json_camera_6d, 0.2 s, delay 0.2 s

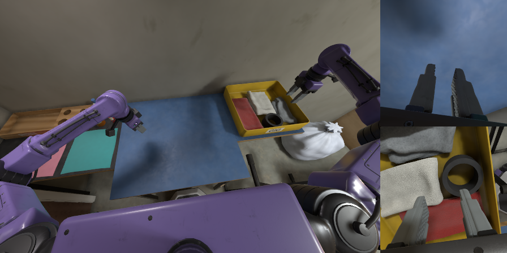R 528 -152 654, -3 50 86, 3 86 -50, 44. L -242 8 622, 11 42 90, -75 -56 35, 25. Base. Head -8 58. Camera 672, 0 -53 -85
{"right": {"position": [0.528, -0.152, 0.654], "rotation": [0.999, -0.007, 0.044, 0.028, 0.864, -0.503], "gripper": 0.044}, "left": {"position": [-0.242, 0.008, 0.622], "rotation": [-0.656, 0.714, -0.246, -0.746, -0.564, 0.354], "gripper": 0.025}, "base": [0.000, 0.000, 0.000], "head": [-0.141, 1.011]}

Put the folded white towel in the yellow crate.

{"right": {"position": [0.544, -0.158, 0.621], "rotation": [0.996, 0.068, 0.053, -0.030, 0.846, -0.532], "gripper": 0.044}, "left": {"position": [-0.243, 0.008, 0.622], "rotation": [-0.656, 0.714, -0.246, -0.746, -0.564, 0.354], "gripper": 0.025}, "base": [0.000, 0.000, 0.000], "head": [-0.141, 1.011]}
